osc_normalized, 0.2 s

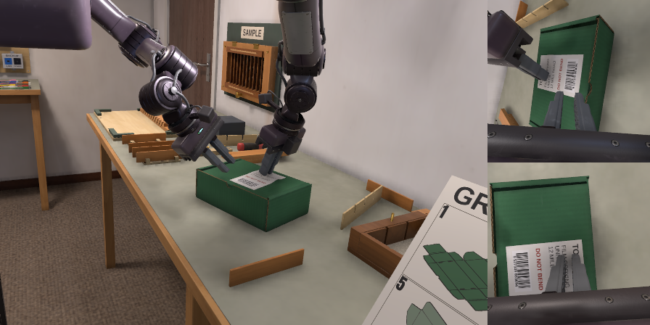R 519 -64 90, -9 36 -93, 95 31 3, 9. L 407 -68 117, 70 -7 -71, -70 -28 -66, 15. Base. Camera 28 -815 394, 47 83 -31, 88 -47 7

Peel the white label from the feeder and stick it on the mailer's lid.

[-0.001, 0.002, 0.001, 0.000, 0.000, 0.000, 0.83, -0.096, 0.244, 0.091, -0.132, 0.140, 0.035, 0.73, 0.000, 0.000, 0.000]
